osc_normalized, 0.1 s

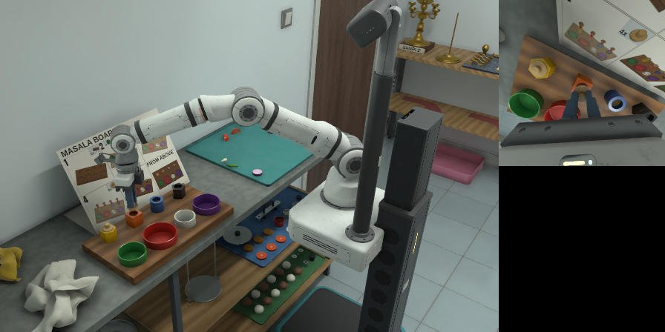R 532 529 117, 0 0 -100, 52 -86 0, 15. Base. Camera -558 1334 1043, 52 -68 -52, -79 -61 1

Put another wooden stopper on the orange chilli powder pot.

[0.000, 0.000, -0.014, 0.000, 0.000, 0.000, 0.84, 0.000, 0.000, 0.000]
